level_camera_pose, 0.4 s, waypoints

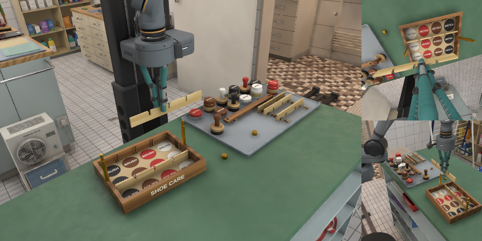R -79 403 731, 1 100 0, -40 1 -92, 10. Base. Camera 602, -3 53 85, 100 5 0
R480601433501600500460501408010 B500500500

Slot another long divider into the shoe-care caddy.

R461610424500600500458500409008
